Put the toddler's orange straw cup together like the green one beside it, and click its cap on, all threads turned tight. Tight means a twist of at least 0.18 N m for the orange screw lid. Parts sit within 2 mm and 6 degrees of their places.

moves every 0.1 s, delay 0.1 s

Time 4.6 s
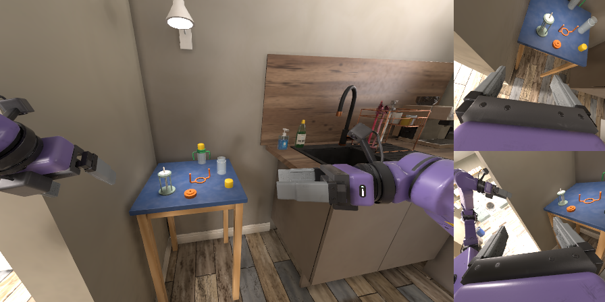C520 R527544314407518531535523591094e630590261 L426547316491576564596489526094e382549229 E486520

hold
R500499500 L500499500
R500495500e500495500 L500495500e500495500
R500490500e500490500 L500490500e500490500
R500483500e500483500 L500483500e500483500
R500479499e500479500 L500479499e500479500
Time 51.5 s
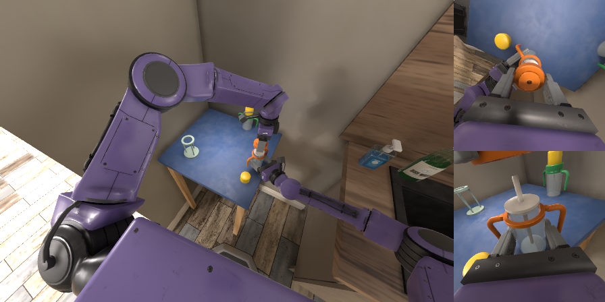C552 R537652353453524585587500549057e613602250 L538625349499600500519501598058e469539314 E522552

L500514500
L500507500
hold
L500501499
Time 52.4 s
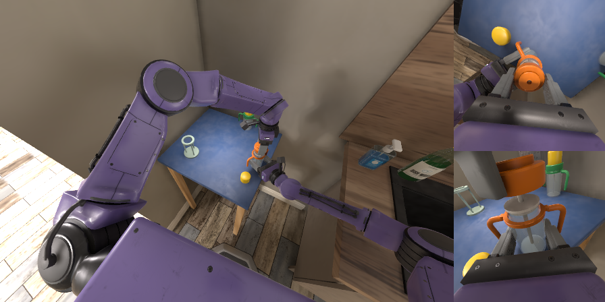C552 R537652353453524585587500549057e613602250 L539631349499600500511500599058e471542314 E522552

L497510500
L499511500
L500509500
L500508500
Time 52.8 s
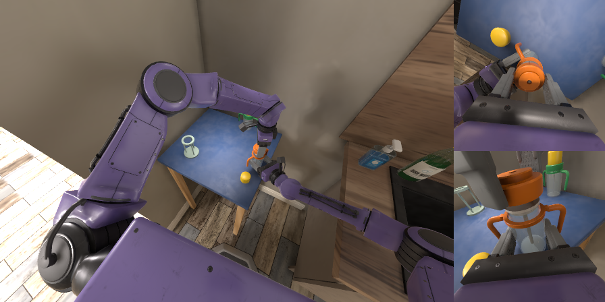C552 R537652353453524585587500549057e613602250 L538634349500600499511501599058e470543315 E522552

L500505500
L500504500
L500502500
hold
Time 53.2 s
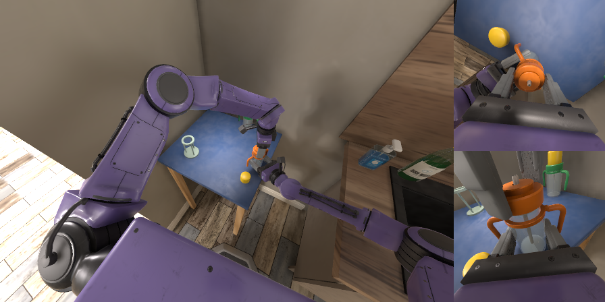C552 R537652353453524585587500549057e613602250 L538636349500600499511501599058e471545316 E522552

hold
L500504500500524500500
L500506500500548500500
L500506500500567500500
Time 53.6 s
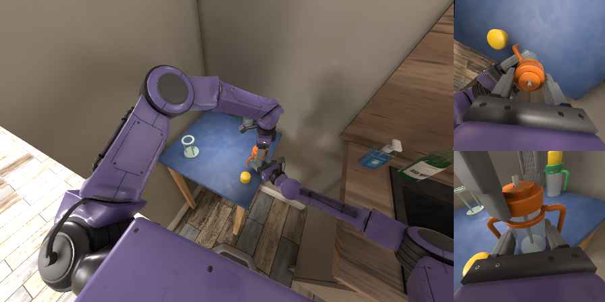C552 R537652353453524585587500549057e613602250 L538637349500600500525500597058e471545316 E522552

L500503500500570499500
L499502500500571499500e496505504
L499502500500571499500
L500502500500571499500
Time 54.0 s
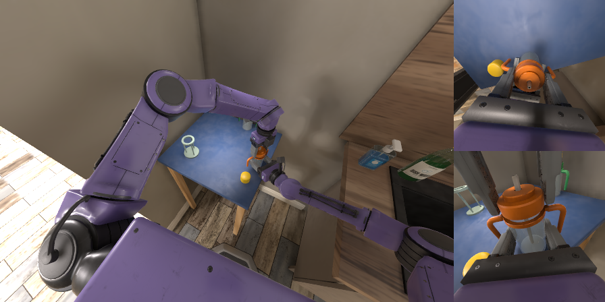C552 R537652353453524585587500549057e613601250 L538638350500600499590500544058e469548318 E522552

L500502500500571499500
L499502500500572499500
L499502500500572499500
L499502500500571499500
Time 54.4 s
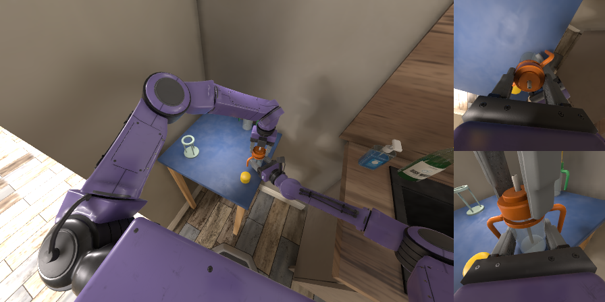C552 R537652353453524585587500549057e613601250 L538638350500600499591500460058e468550319 E522552

L499502500500571499500e497502502
L499502500500571499500
L499502500500571499500
L500502500500571500500
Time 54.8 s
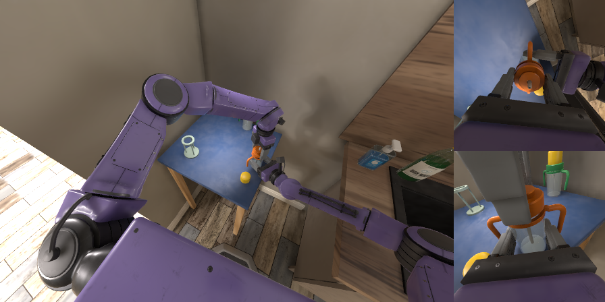C552 R537653353453524585587500549057e613601250 L538638350500600500528500404058e466551320 E522552

L500502501500571500500
L500502501500571500500
L499502501500571500500
L499502501500571500500
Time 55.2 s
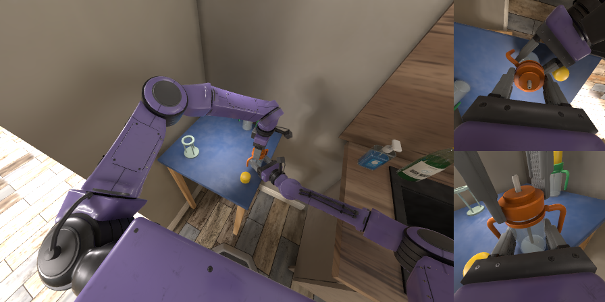C552 R537653353453524585587500549057e613602250 L538639350500600500444500417058e466553321 E522552

L500502501500571500500
L500502500500571500500
L500502500500570500500e501501500
L500502500500562500500
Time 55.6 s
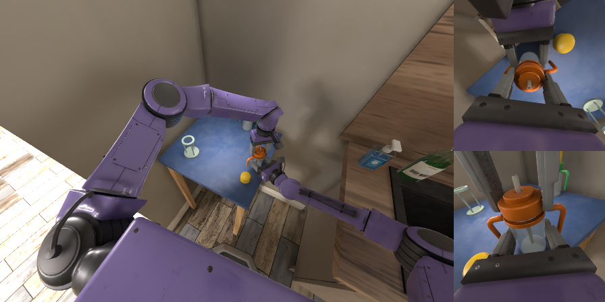C552 R537653353453524585587500549057e613602250 L538639350500600499401500489058e465555322 E522552

L500502500500550500500
L500502500500530500500
L500502501500514500500
hold
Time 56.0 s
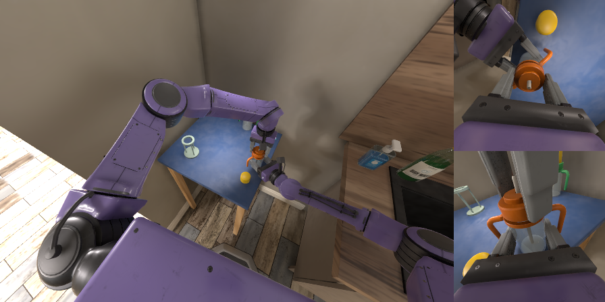C552 R537653353453524585587500549057e613602250 L538639350500600499410500543058e465555322 E522552

hold
hold
L500502500500500500510
hold
hold
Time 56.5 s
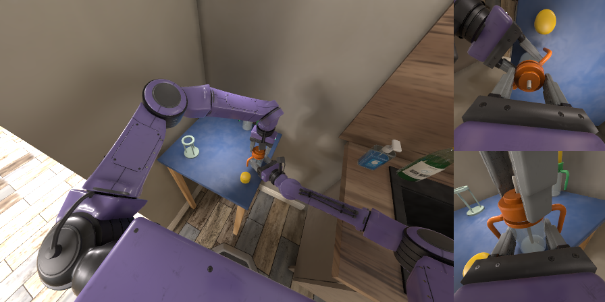C552 R537653353453524585587500549057e613602250 L538639350500600499410500545066e465555322 E522552

hold
L500499500500487500500
L500498500500463500500
L500498500500441500500
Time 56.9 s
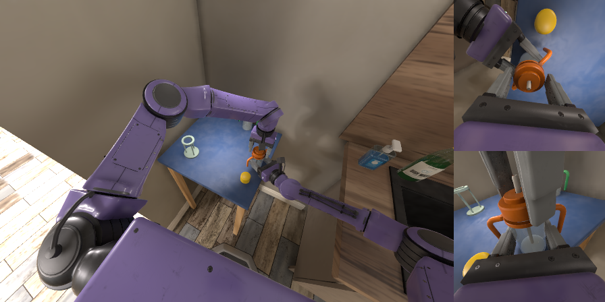C552 R537653353453524585587500549057e613602250 L538639350500600499409500542068e465555322 E522552

L500499500500430501500
L499500500500428501500e502496498
L499500500500428501500
L500499499500428500500
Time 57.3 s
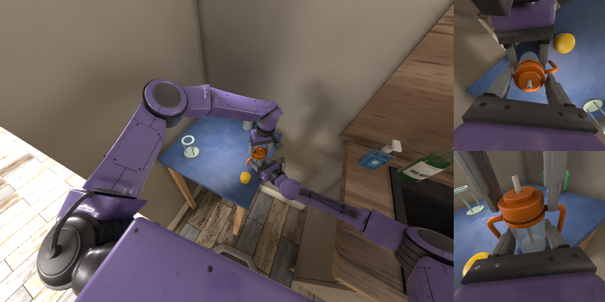C552 R537653353453524585587500549057e613602250 L538639350500600499406499467068e465555321 E522552

L500499499500428500500
L500500499500427500500
L499500500500427501500e503496498
L499500500500428501500
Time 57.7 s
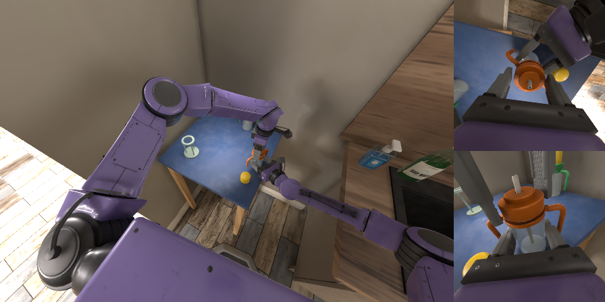C552 R537653353453524585587500549057e613602250 L538639350500600499466499406068e465553321 E522552

L500499500500428501500
L500500499500428500500
L500500499500428500500e503494497
L500500499500428500500
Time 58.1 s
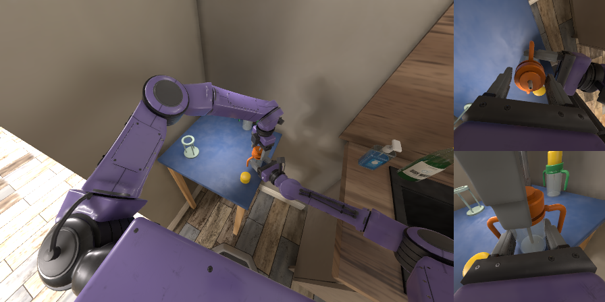C552 R537653353453524585587500549057e612602250 L538639350500600499551499414068e466552320 E522552

L500500500500427501500
L501499500500427501500
L500500500500428501500
L500500499500428500500
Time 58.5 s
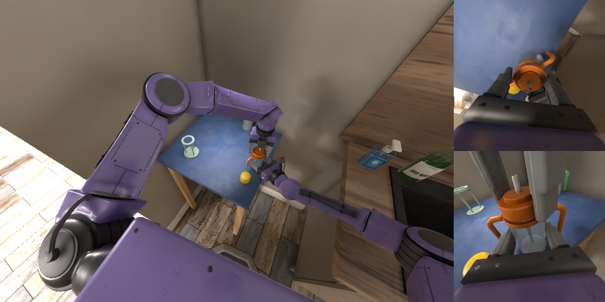C552 R537653353453524585587500549057e613602250 L538639350500600499599500486068e468550319 E522552

L500500499500428500500e506492495
L500500500500427501500
L501499500500428501500
L500500500500433501500
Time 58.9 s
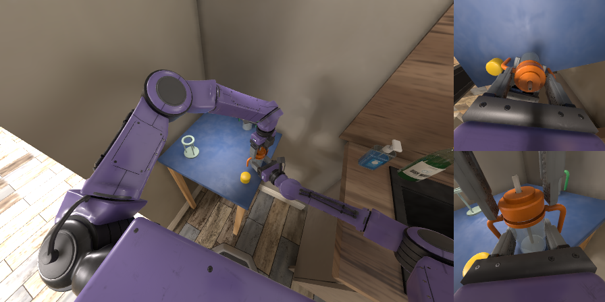C552 R537653353453524585587500549057e613602250 L538639349501600500574500568068e469548317 E522552

L500500500500443500500
L500500501500459500500
L500499500500478500500
hold
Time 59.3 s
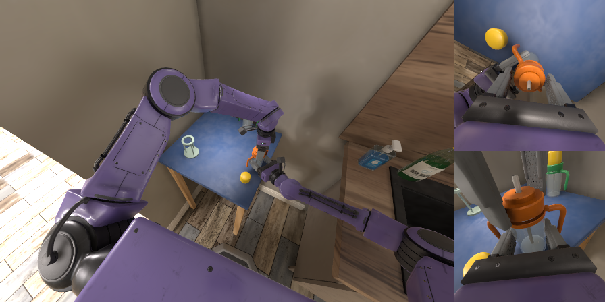C552 R537653353453524585587500549057e613602250 L538639350500600500510500600068e471546316 E522552

L500500499500499500500
hold
hold
L499500500500500500484
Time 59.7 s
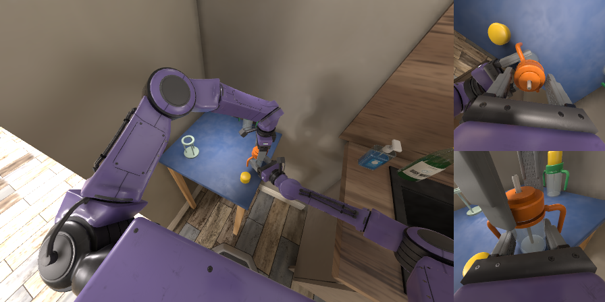C552 R537653353453524585587500549057e613602250 L538639349500600500503500600068e471546316 E522552

hold
hold
hold
L500500500500513500500
L500501500500537500500
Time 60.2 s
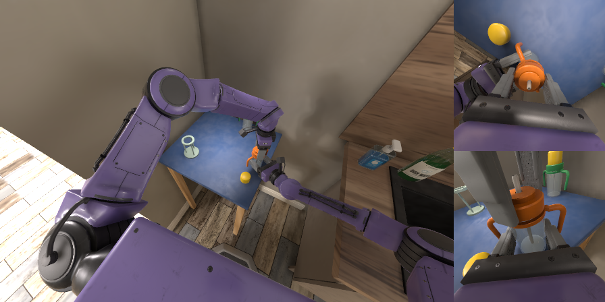C552 R537653353453524585587500549057e613602250 L538639349500600500503500600058e471546316 E522552

L500502500500559500500
L499502500500570500500
L499502500500572499500e496505504
L499502500500572499500
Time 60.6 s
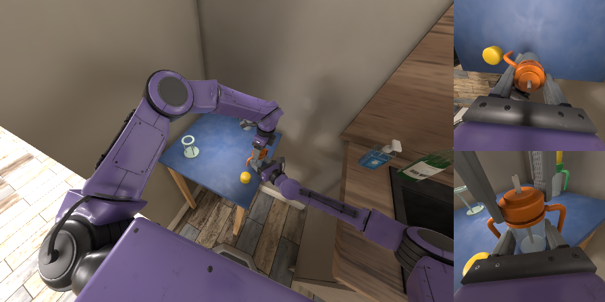C552 R537653353453524585587500549057e613602250 L538639349500600499565500576058e470548318 E522552

L499502500500572499500
L499502500500573500500
L499502500500573500500
L500502500500573499500
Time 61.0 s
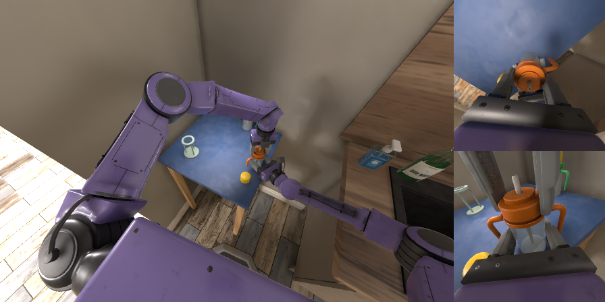C552 R537653353453524585587500549057e612602250 L538639349500600499600500498058e468550319 E522552

L500502501500573499500
L500502501500573499500
L500502501500573499500e497503502
L500502501500572499500
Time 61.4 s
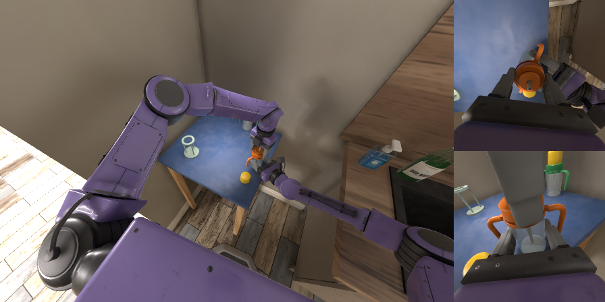C552 R537653353453524585587500549057e613602250 L538639350500600500561500421058e467552320 E522552

L500502500500573499500
L500502500500573499500
L500502500499573499500
L500502501499572500500
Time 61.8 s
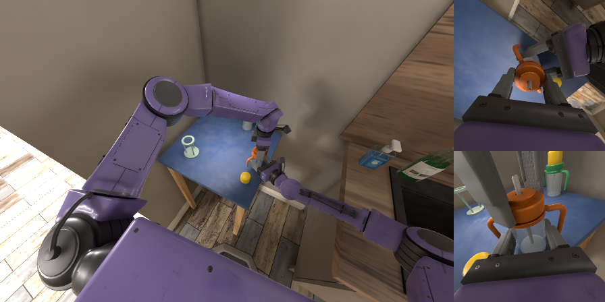C552 R537653353453524585587500549057e612602250 L538640350500600500477500403058e466553321 E522552

L500502501499572500500
L500502500500573500500
L500502500500573500500
L500502500500573500500e501502500
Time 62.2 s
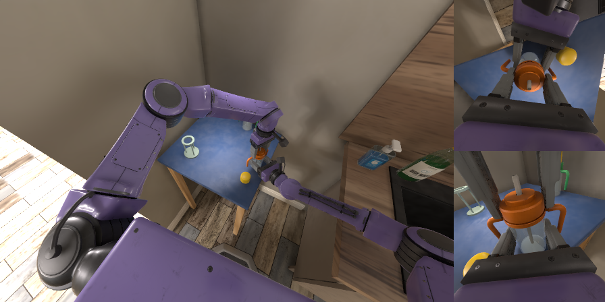C552 R537653353453524585587500549057e612602250 L538640350500600500410500456058e465555322 E522552

L500501500500567500500
L500501500500558500500
L500501500500542500500
L500501499500525500500
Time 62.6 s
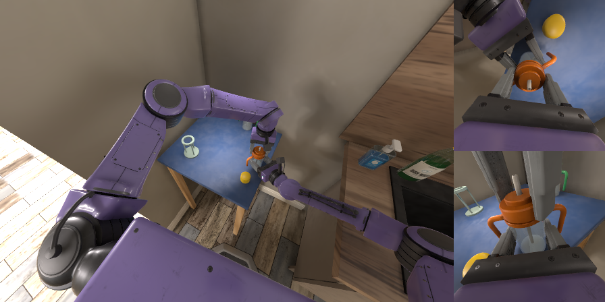C552 R537652353454524586588500547057e612601250 L538639350500600500405500531059e465555322 E522552

hold
hold
hold
L500501500500502500518
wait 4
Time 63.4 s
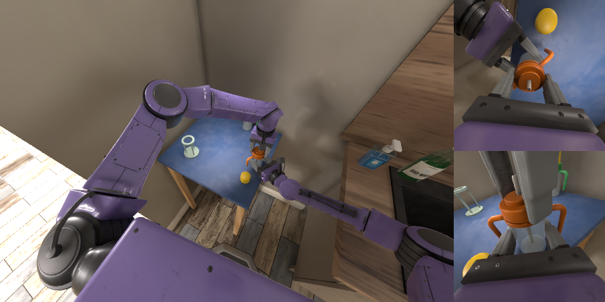C552 R537652353454524586588500547057e613601250 L538640350500600500410500543058e465555322 E522552

hold
hold
hold
L500497499
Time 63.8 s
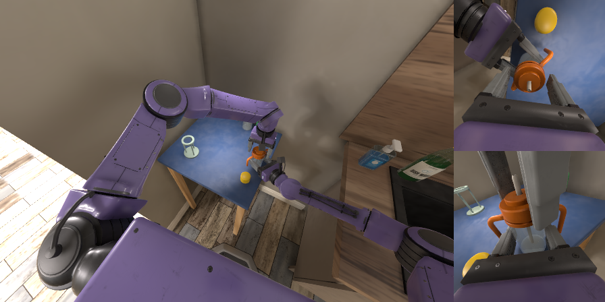C552 R537652353453524585587500549057e613602250 L538640350500600500410500544076e465555322 E522552

L499489500500499500500
L499480501500498500500
L499473501499494500500
L499472500499490499500
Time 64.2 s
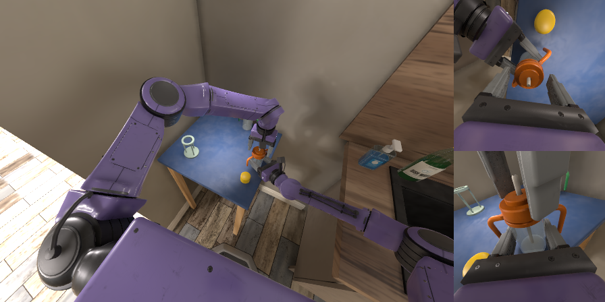C552 R537652353453524585587500549057e613602250 L538636350500600500410500543076e464554321 E522552

L498477497499481499500
L496483494499474499500
L495488491498469499500
L494490490498468499500e489489498
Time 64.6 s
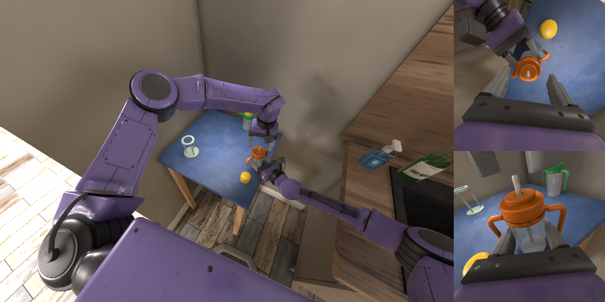C552 R537652353453524585587500549057e613602250 L537628349501600499402502520076e462550321 E522552

L493492489498468499500e488489498
L492494489499467499500e488489498
L491495488498467499500
L491496488498467499500
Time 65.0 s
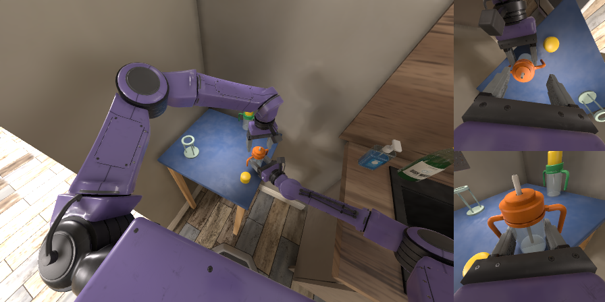C552 R537653353453524585587500549057e613602250 L535625345504600498402503480076e457546320 E522552

L491498487498467499500
L492499487498467499500
L492500487498467499500
L491502487498468499500
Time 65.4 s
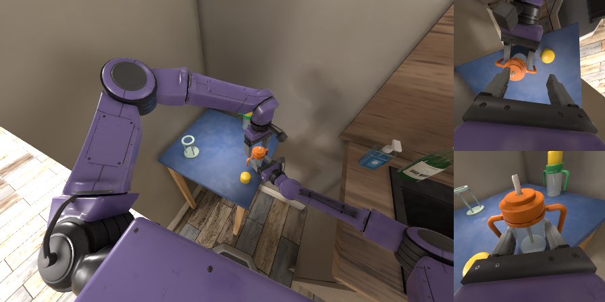C552 R537653353453524585587500549057e613602250 L532625341506600497418504443076e452544320 E522552

L491504487499468499500
L491506488499467499500
L492508488498467499500
L492510488498467499500e491496498
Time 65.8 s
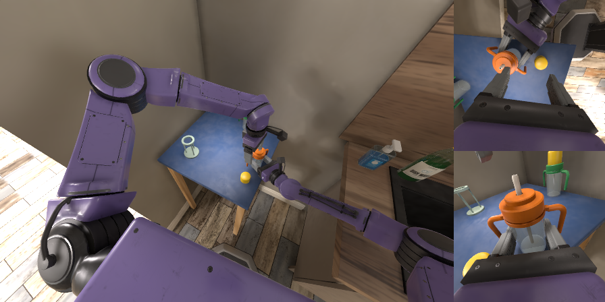C552 R537653353453524585587500549057e613602250 L529626336508600499447504415076e448542319 E522552

L492513488498467499500e493497498
L492516488499467499500e494498499
L492521489498467498500e496502501
L492526490498467498500e499504502
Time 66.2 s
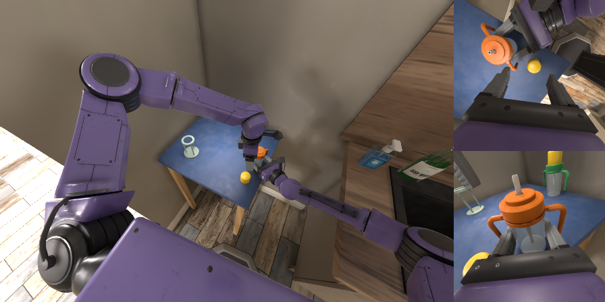C552 R537652353453524585587500549057e613602250 L526631332510600501485502401076e445541319 E522552

L493534491498469499500e503509504
L495538493499471499500
L497536495499478499500
L499529497499484499500
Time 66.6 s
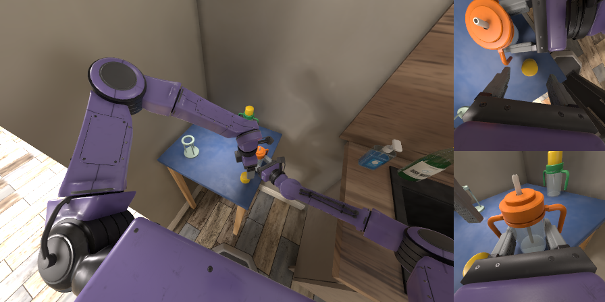C552 R537652353453524585587500549057e613602250 L524643329511599503522500402076e446544320 E522552

L499517499
hold
L500501500
hold
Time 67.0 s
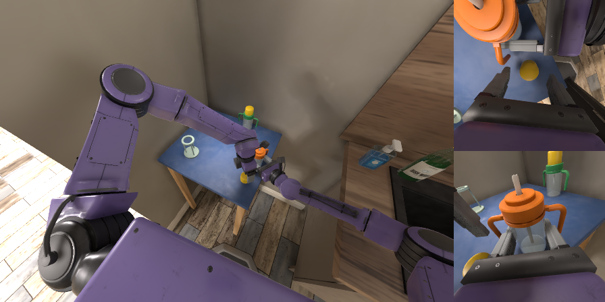C552 R537652353453524585587500549057e613602250 L523649329511599503532499405076e448547321 E522552

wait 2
L500503500501498498500
L500508500503495496500
L501514500505491493500
L502518501506489490500
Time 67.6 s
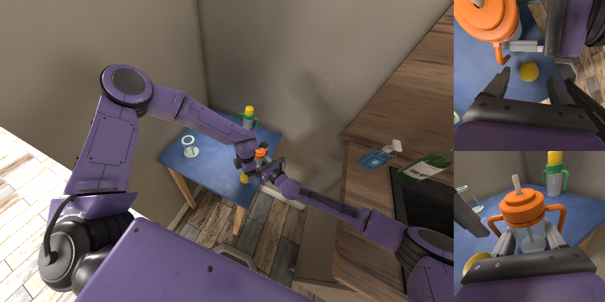C552 R537652353453524585587500549057e613602250 L523650329513599504534500406076e447547322 E522552

L502520501506488489500
L501522501505489489500
L501519500503492492500
L501516500502495495500
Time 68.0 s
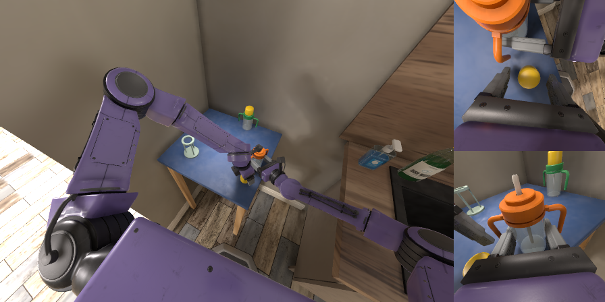C552 R537652353453524585587500549057e613602250 L524656329524596514546501411076e447550323 E522552

L501509500
L500505500501499499500
L500501500
hold
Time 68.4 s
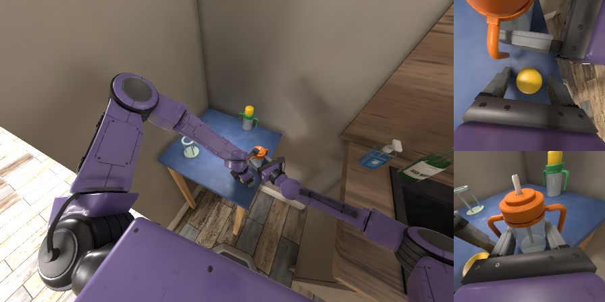C552 R537652353453524585587500549057e613602250 L524661329527595517550501414076e447553323 E522552

hold
L500500500500500500460
L500500500500500500460
L500500500500500500473
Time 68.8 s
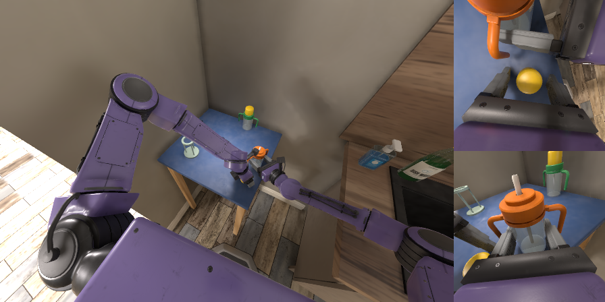C552 R537652353453524585587500549057e613602250 L524661329528595517550501414062e447553323 E522552

hold
L500495500
L500486500
L501472501e493480493
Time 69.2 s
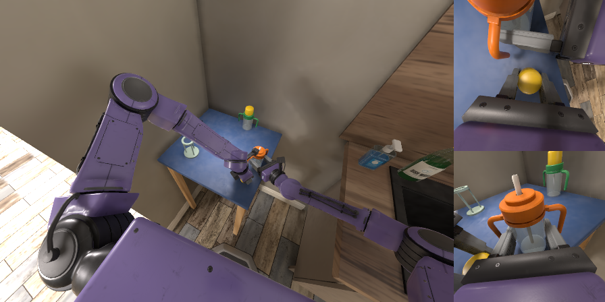C552 R537652353453524585587500549057e613602250 L524660329528595517550501414043e447553323 E522552

L502459502500499500500
L504448505
L507443509500498500500
L511442516500498500500
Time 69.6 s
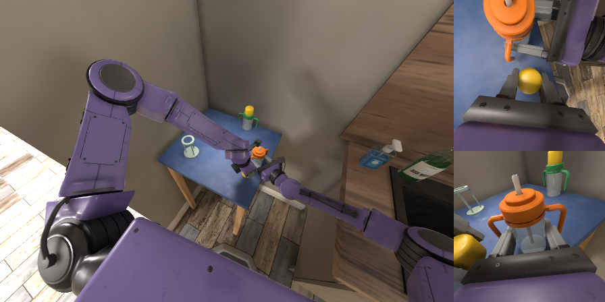C552 R537652353453524585587500549057e613602250 L525645330528595517551501414043e443545320 E522552

L516445523500497500500
L521452530500497500500
L526463537500496500500
L527480538500496500500
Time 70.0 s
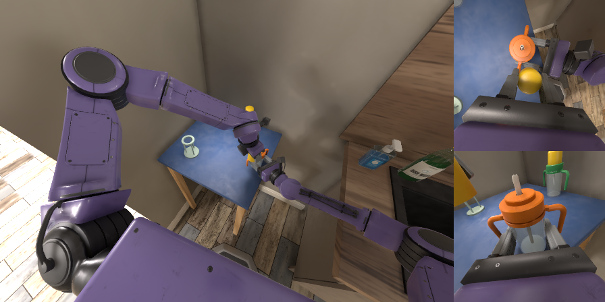C552 R537652353453524585587500549057e613602250 L531627339527595518554500416043e441538317 E522552

L524500534500496500500
L517514524500497500500
L509520513
L503517505
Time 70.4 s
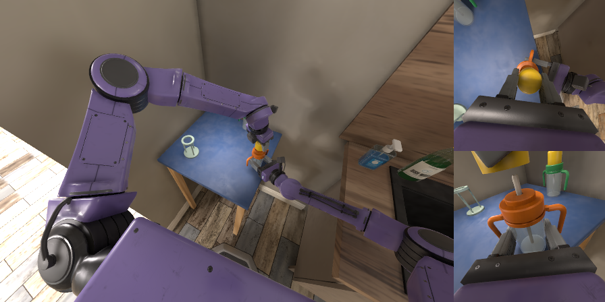C552 R537652353453524585587500549057e612602250 L539626350526595518558500418043e449542319 E522552

L500511501
L499505500
hold
hold
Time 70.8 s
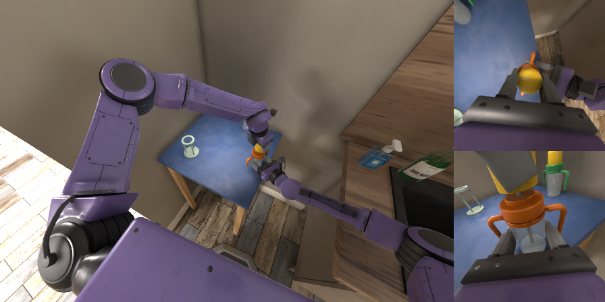C552 R537652353453524585587500549057e613602250 L539630350526595519558500419044e451544320 E522552

hold
L498502499503499496500
L497503498506499492500
L497505498507499490500
L498504498506500492500
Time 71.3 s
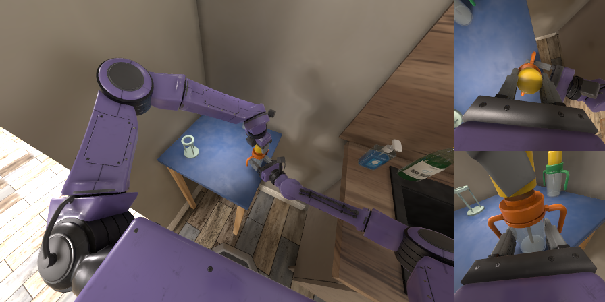C552 R537652353453524585587500549057e612602250 L539631350529593522559501419044e449544320 E522552

L500503500503500495500
L503502501
L503501502
L503501502499500501500
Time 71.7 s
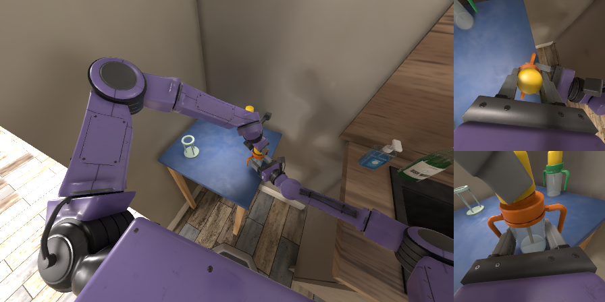C552 R537652353453524585587500549057e613602250 L539632350536589527559500419045e446544320 E522552

L502501502498500504500
L502501501496500506500
L501502500495500508500
L501503500494501507500
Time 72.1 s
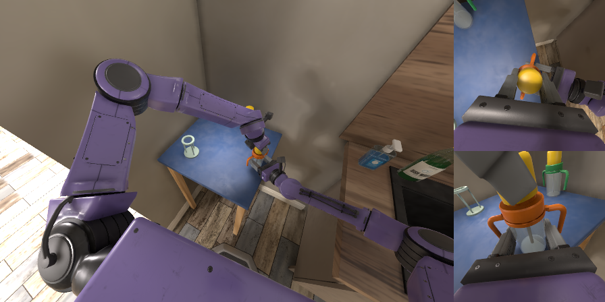C552 R537652353453524585588501548057e613602250 L539632351533591524559500419045e449544320 E522552

L500505499496502505500
L499507499498504502500e505502501
L499508499500505501500e502502501
L499512499500506500500e501505502
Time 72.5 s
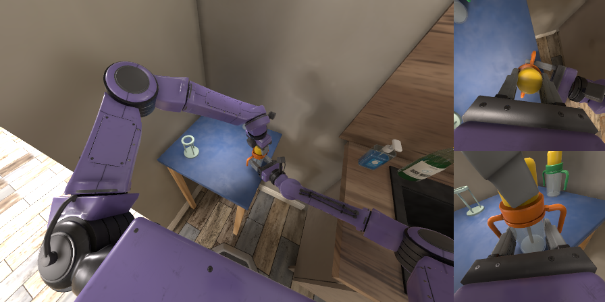C552 R537652353453524585587500548057e613602250 L539633350527595519557500418045e451546321 E522552

R500500500500500500500 L499514500
L499515500
L498516500
L499515500
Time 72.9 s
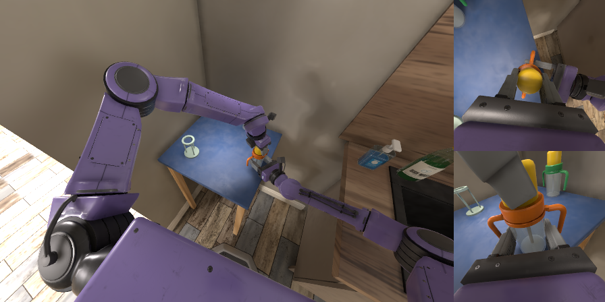C552 R537652353453524585588500548057e613602251 L540634351528594518553500415045e451546322 E522552

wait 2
L499509500
L499504500
L499500500
L499497499
